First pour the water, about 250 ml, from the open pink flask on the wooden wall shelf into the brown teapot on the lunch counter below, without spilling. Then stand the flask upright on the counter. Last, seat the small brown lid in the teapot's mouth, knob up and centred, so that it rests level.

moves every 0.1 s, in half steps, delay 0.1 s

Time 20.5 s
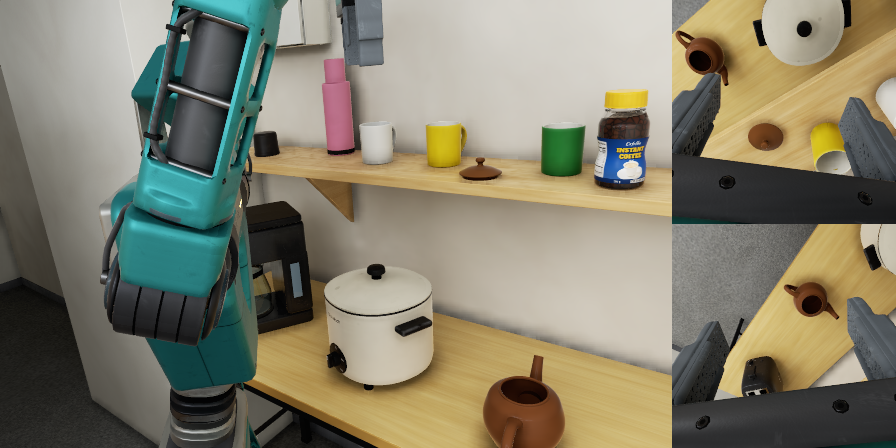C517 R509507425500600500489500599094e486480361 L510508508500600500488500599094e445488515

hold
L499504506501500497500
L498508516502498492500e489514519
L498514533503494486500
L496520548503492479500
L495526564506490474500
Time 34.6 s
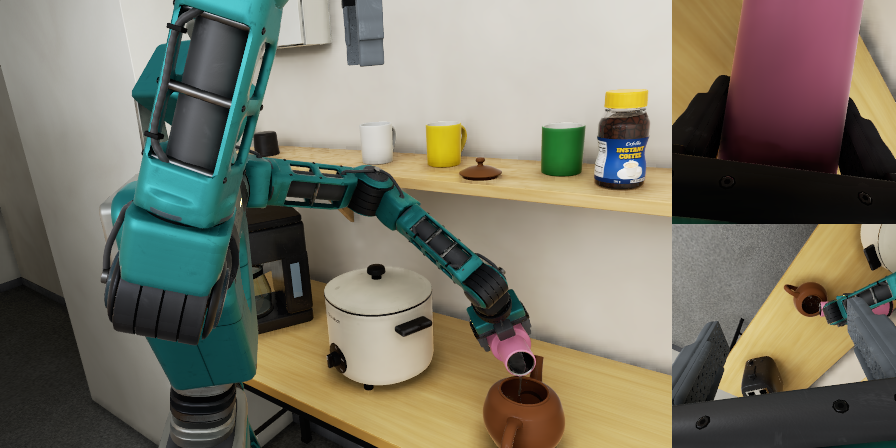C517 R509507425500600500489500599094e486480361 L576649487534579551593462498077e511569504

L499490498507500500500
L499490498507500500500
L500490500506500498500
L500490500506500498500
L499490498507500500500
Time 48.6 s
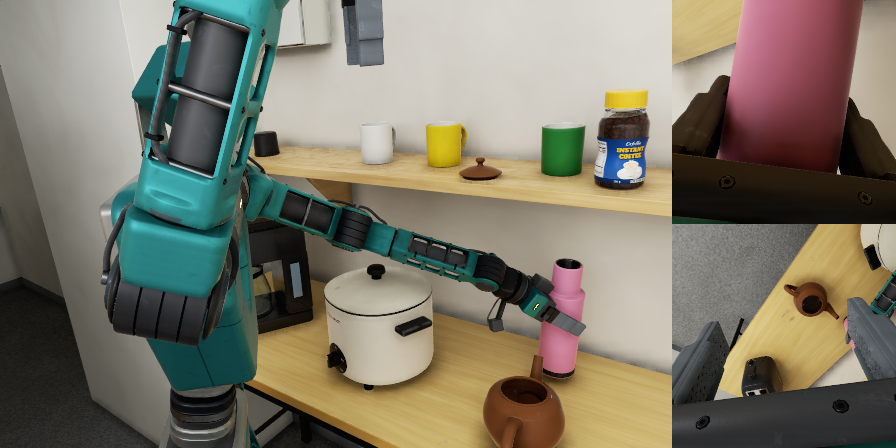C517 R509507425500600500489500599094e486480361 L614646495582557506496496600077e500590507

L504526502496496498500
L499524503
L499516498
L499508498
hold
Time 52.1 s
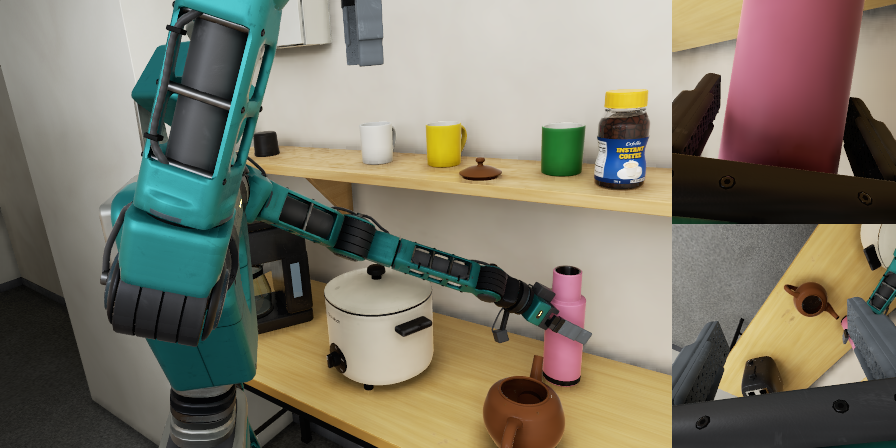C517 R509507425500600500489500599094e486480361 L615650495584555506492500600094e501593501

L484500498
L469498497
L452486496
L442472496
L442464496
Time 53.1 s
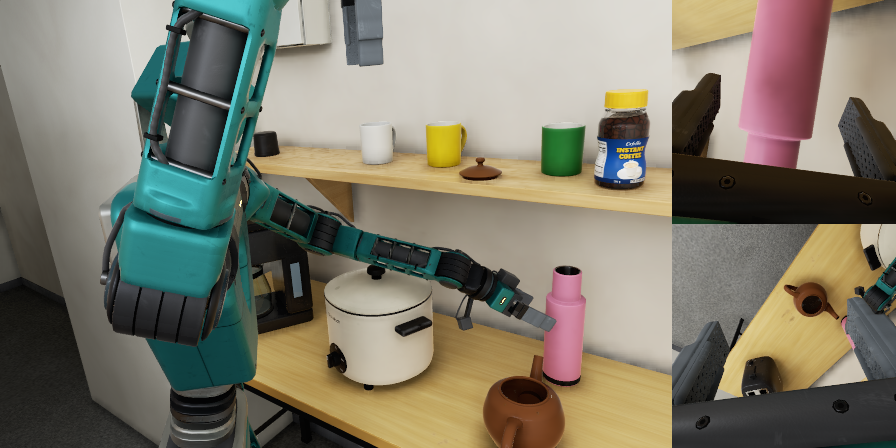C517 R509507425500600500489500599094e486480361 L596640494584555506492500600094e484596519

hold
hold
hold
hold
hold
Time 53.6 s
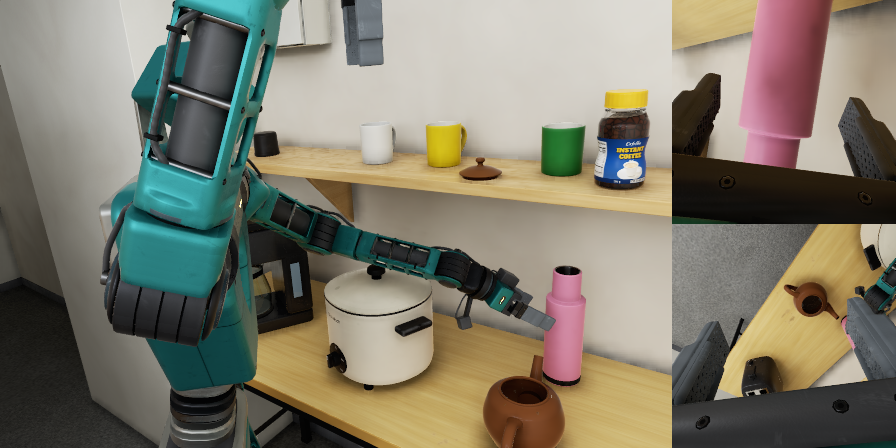C517 R509507425500600500489500599094e486480361 L596640494583555506492500600094e484596520

hold
hold
hold
hold
hold
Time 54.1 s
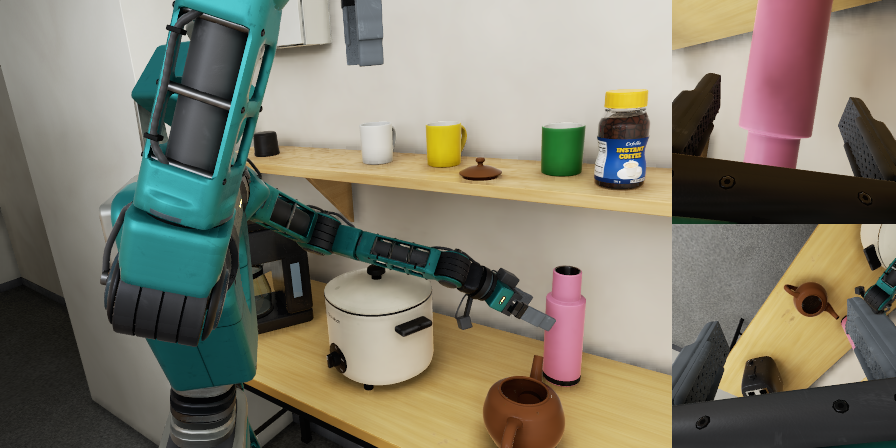C517 R509507425500600500489500599094e486480361 L596640494584555506492500600094e484596520

hold
hold
hold
hold
hold
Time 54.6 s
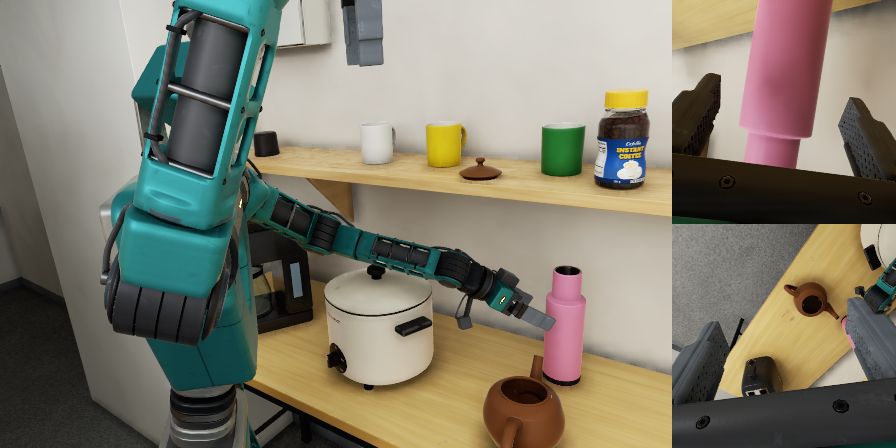C517 R509507425500600500489500599094e486480361 L596640494584555506492500600094e484596520

hold
hold
hold
hold
hold
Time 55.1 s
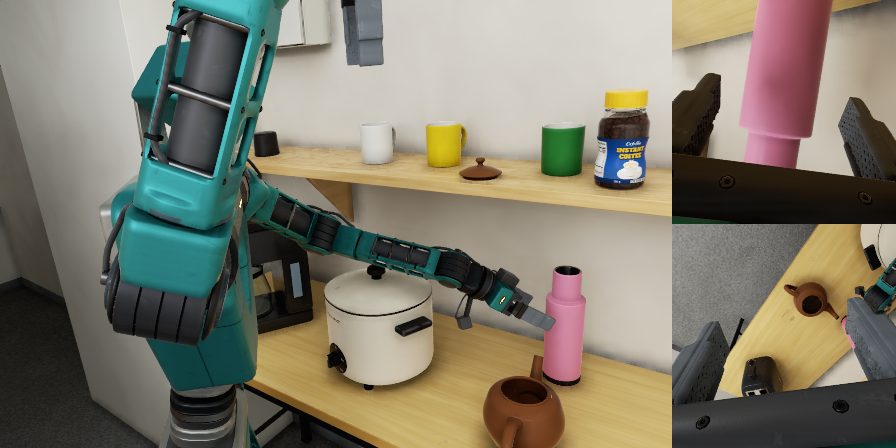C517 R509507425500600500489500599094e486480361 L596640494584555506492500600094e484596520

hold
hold
hold
hold
hold
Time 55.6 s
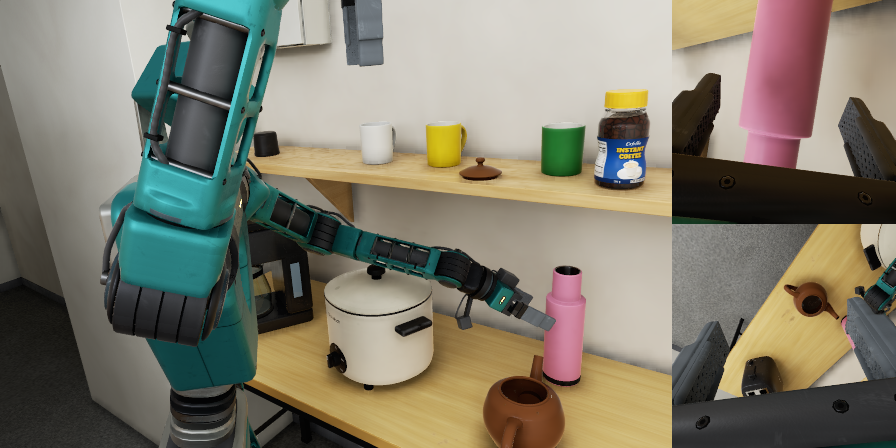C517 R509507425500600500489500599094e486480361 L596640494584555506492500600094e484596520

hold
hold
hold
hold
hold
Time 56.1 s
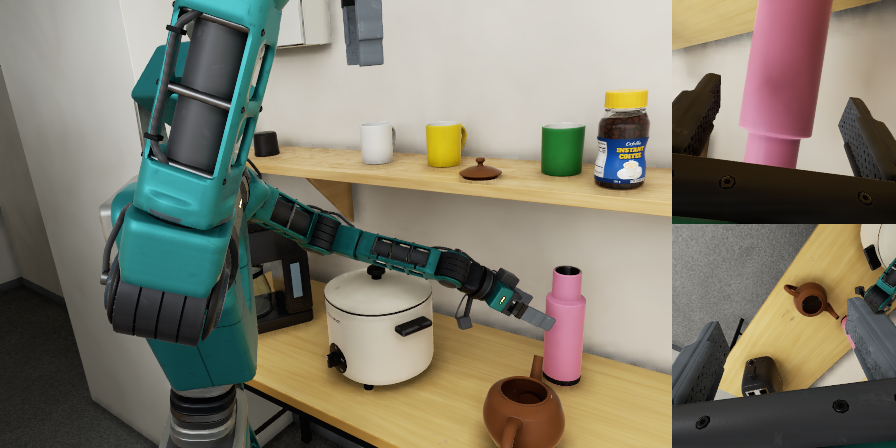C517 R509507425500600500489500599094e486480361 L596640494584555506492500600094e484596520

hold
hold
hold
hold
hold
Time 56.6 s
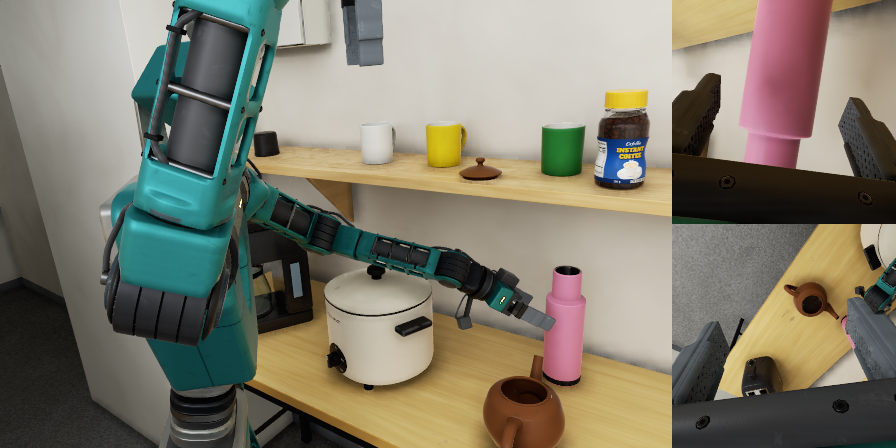C517 R509507425500600500489500599094e486480361 L596640494584555506492500600094e484596520

hold
hold
hold
hold
hold
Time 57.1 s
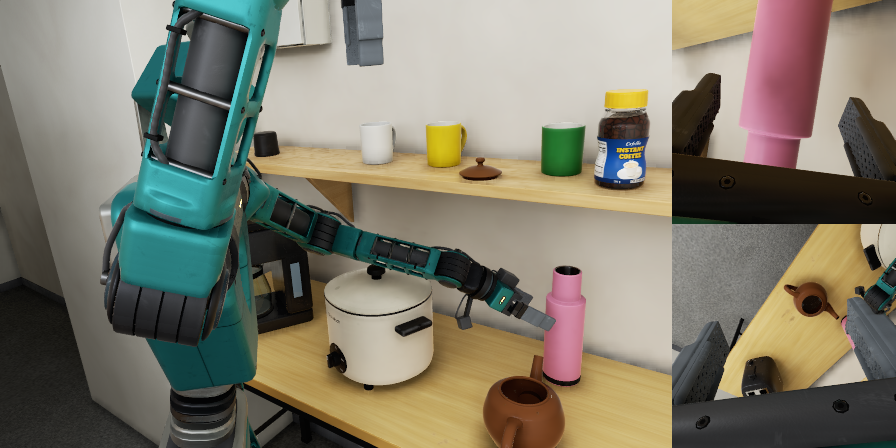C517 R509507425500600500489500599094e486480361 L596640494584555506492500600094e484596520

hold
hold
hold
hold
hold
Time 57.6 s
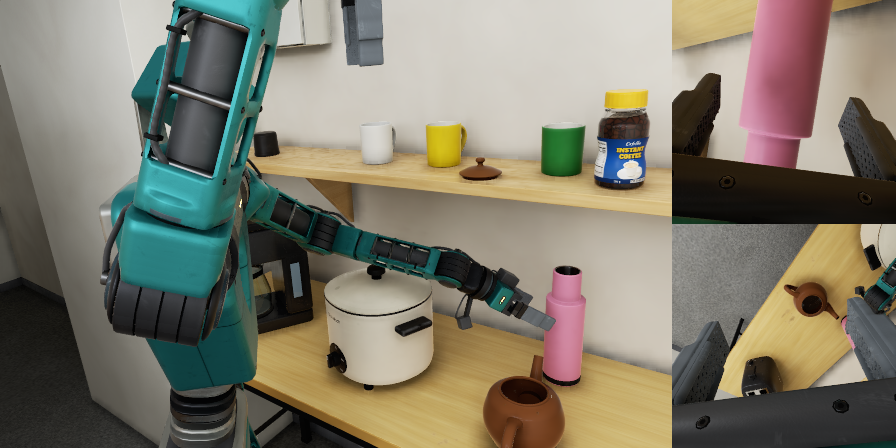C517 R509507425500600500489500599094e486480361 L596640494584555506492500600094e484596520

hold
hold
hold
L492488496499500503460
L486472490499500506460e501480519
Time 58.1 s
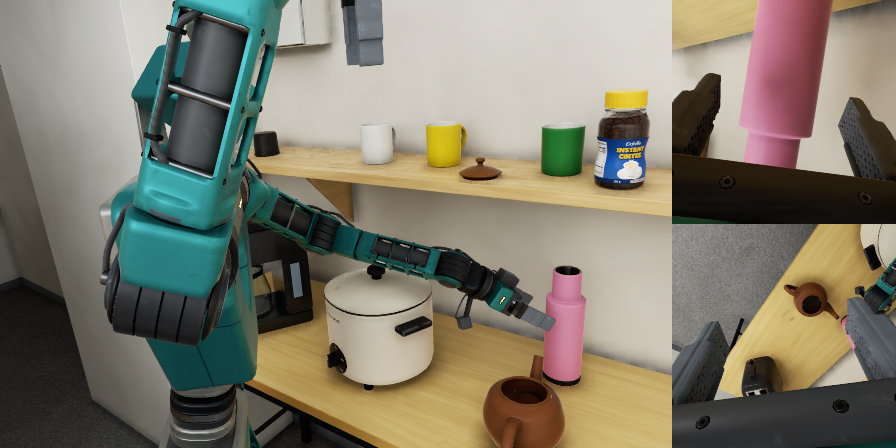C517 R509507425500600500489500599094e486480361 L596640494583555506492500600094e484596520

L478454486500502507460
L468440481500502510460
L460426476499502513468
L454416475500502514500
L453412474498504516500
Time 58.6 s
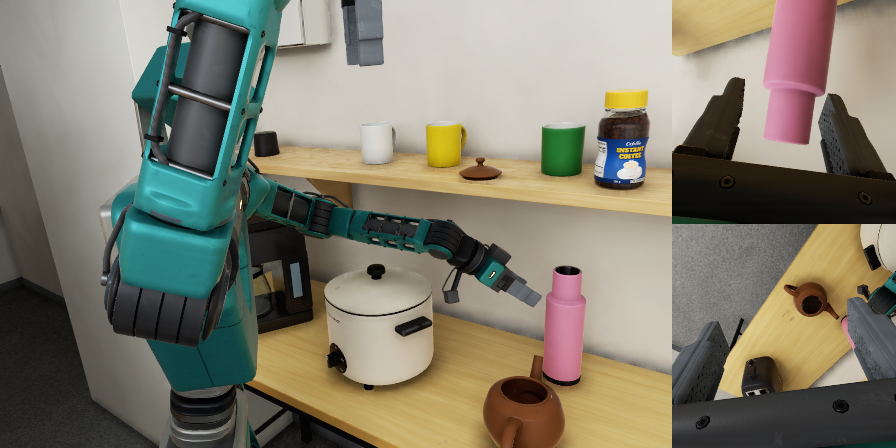C517 R509507425500600500489500599094e486480361 L588626489579561505494500600060e483588526

L452410475498504516500e506456520
L451410478500502514500e511452517
L453410481500502514500
L457408486500504517500
L457404490500504517500
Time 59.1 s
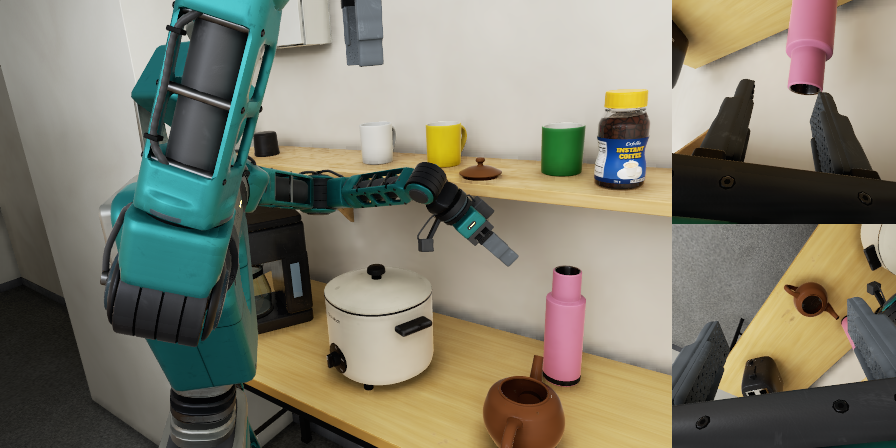C517 R509507425500600500489500599094e486480361 L574599483569573502497500600046e484577532

L460404498501504516500
L463402506501504516500
L472402519500504517500
L481406532500502517500
L493416551501502516500
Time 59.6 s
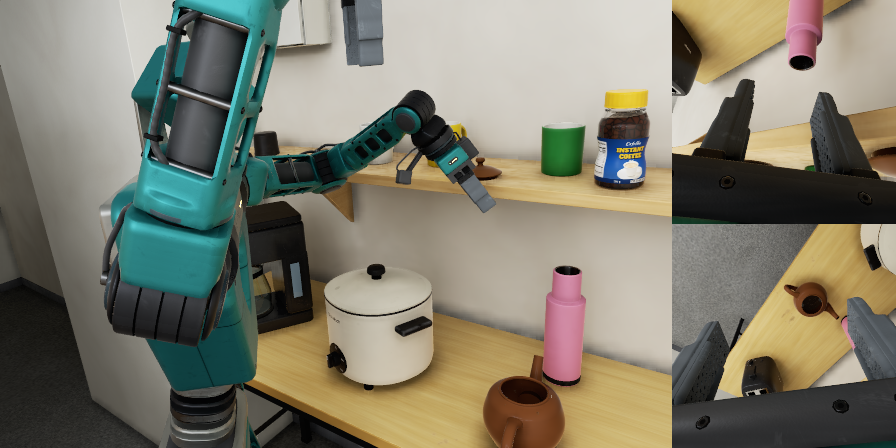C517 R509507425500600500489500599094e486480361 L564572485557582500500499600046e489564533

L504424567502502513500
L513436580502500513500
L521448585499500513500
L524466578499500513500
L522482572500500510500
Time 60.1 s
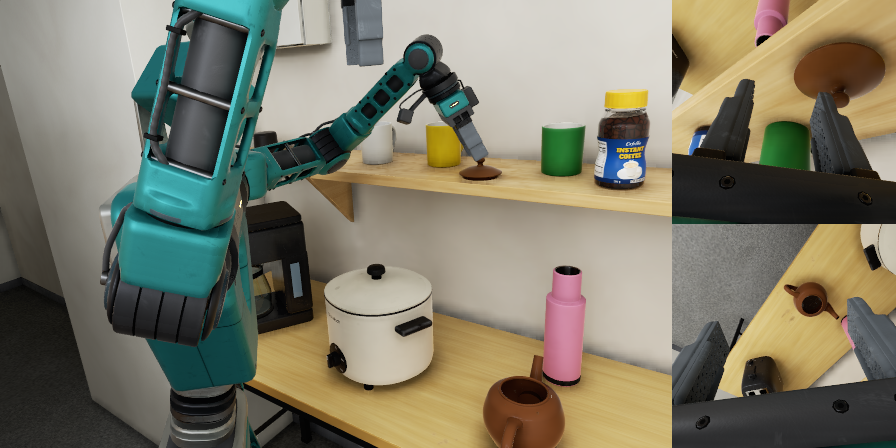C517 R509507425500600500489500599094e486480361 L567554505545589499502500600046e491553532

L517494554500500507500
L512498535501500504500
L508500516
L503500505
hold
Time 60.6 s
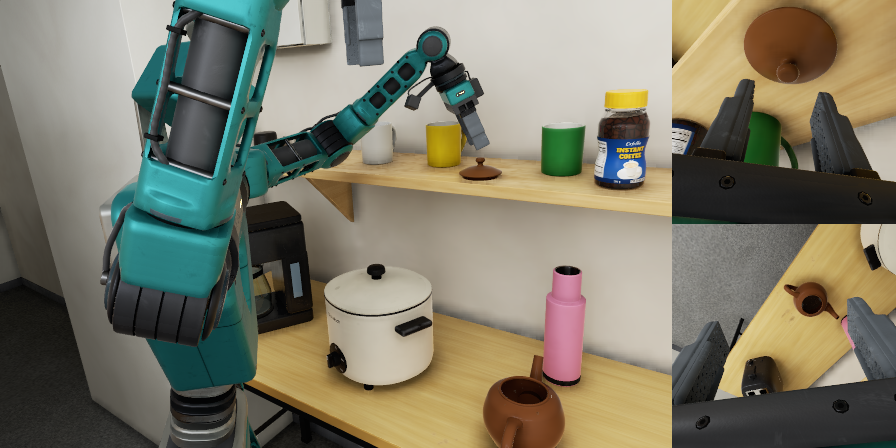C517 R509507425500600500489500599094e486480361 L570553515540592499502500600046e493549531

hold
hold
hold
hold
hold
